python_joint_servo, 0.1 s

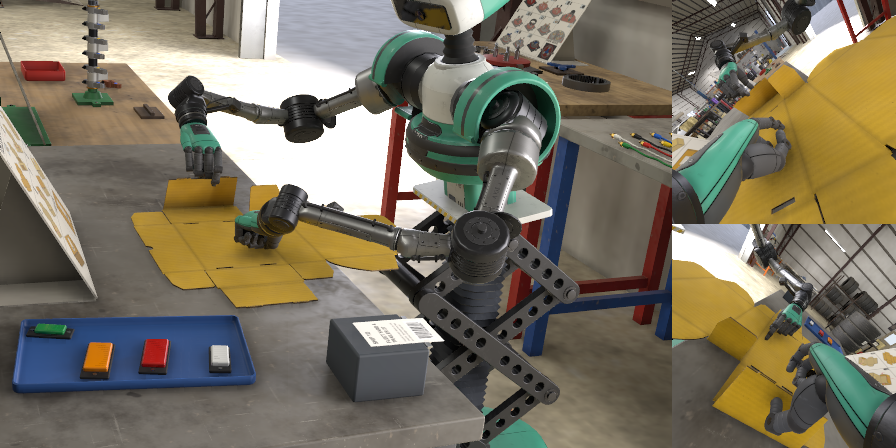R joints 58 39 -33 84 100 -87 -64, 536 -142 62, -1 25 -97, -5 97 25, 28, tips 20 17 107, 16 74 107, 6 44 74, -10 40 66, -21 39 60. L joints 51 46 -47 98 100 -62 -58, 489 78 -10, 2 -28 -96, -5 96 -28, 0, tips 33 -78 95, 29 -111 121, 5 -40 64, -10 -37 59, -22 -38 54. Torso joints 179. Base. Camera 1019 1712 688, -36 -87 -34, -93 35 9
right.servo_j([1.008, 0.672, -0.583, 1.467, 1.745, -1.512, -1.123])
right.gripper.move(0.028)
right.move_thumb(0.020, 0.017, 0.107)
right.move_index(0.016, 0.074, 0.107)
right.move_middle(0.006, 0.044, 0.074)
right.move_ring(-0.010, 0.040, 0.066)
right.move_little(-0.021, 0.039, 0.060)
left.servo_j([0.882, 0.798, -0.823, 1.719, 1.751, -1.080, -1.018])
left.gripper.move(0.000)
left.move_thumb(0.033, -0.078, 0.095)
left.move_index(0.029, -0.111, 0.121)
left.move_middle(0.005, -0.040, 0.064)
left.move_ring(-0.010, -0.037, 0.059)
left.move_little(-0.022, -0.038, 0.054)
torso.move(0.179)
base.move(0.000, 0.000, 0.000)

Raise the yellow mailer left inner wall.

right.servo_j([1.012, 0.699, -0.571, 1.448, 1.748, -1.534, -1.148])
right.gripper.move(0.026)
right.move_thumb(0.019, 0.019, 0.106)
right.move_index(0.016, 0.074, 0.108)
left.servo_j([0.902, 0.788, -0.866, 1.710, 1.677, -1.090, -0.982])
left.move_index(0.026, -0.081, 0.127)
left.move_middle(0.005, -0.041, 0.063)
torso.move(0.178)
